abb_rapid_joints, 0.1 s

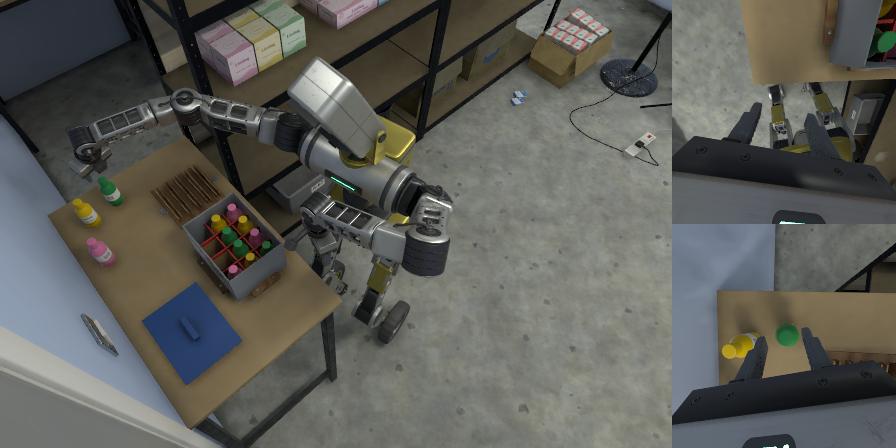R joints 115 69 -122 46 -98 80 -115, 419 -714 160, 0 -38 -93, -100 -2 0, 48. L joints 131 19 -106 127 -57 69 -114, 260 30 190, 0 0 -100, -48 -87 0, 60. Torso joints 415. Base. Camera 714 424 1295, -42 -32 -85, -58 82 -2
T_ROB_R: MoveAbsJ [114.7,68.9,-122.2,45.7,-97.6,80.1,-114.9], vmax, fine, tool0;
T_ROB_R: g_MoveTo 48.1;
T_ROB_L: MoveAbsJ [131.1,19.4,-105.6,126.7,-57.3,68.6,-113.5], vmax, fine, tool0;
T_ROB_L: g_MoveTo 60.3;
Set_torso [415.3];
Set_base [0.0,0.0,0.0];

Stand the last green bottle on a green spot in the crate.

T_ROB_R: MoveAbsJ [112.4,69.1,-122.1,46.0,-96.9,78.1,-114.1], vmax, fine, tool0;
T_ROB_L: MoveAbsJ [131.1,19.4,-105.6,126.6,-57.3,68.6,-113.5], vmax, fine, tool0;
